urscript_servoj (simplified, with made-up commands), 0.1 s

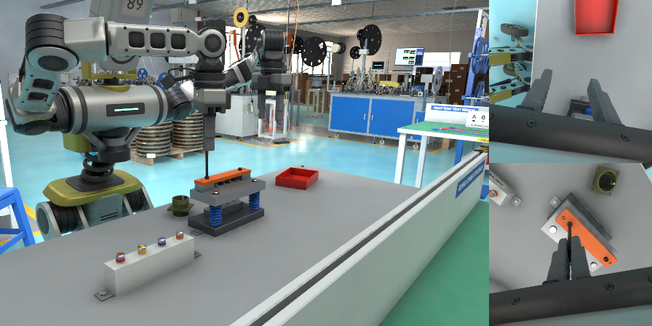R joints 121 11 -105 76 -58 90 3, 458 -16 990, 0 0 -100, -85 53 0, 5. L joints 141 63 -116 105 -63 104 -49, 374 310 1022, 0 0 -100, 100 0 0, 50. Torso joints 284. Base. Camera 1033 -564 1143, -63 74 -24, 75 66 2
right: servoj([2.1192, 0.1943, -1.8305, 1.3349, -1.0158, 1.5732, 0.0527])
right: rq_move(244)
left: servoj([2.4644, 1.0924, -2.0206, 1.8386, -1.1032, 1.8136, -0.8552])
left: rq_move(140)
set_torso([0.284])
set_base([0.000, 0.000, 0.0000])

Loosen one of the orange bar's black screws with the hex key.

right: servoj([2.0867, 0.2006, -1.7814, 1.3423, -1.0585, 1.5993, -0.4544])
right: rq_move(255)
left: servoj([2.4642, 1.0913, -2.0208, 1.8365, -1.1027, 1.8142, -0.8562])
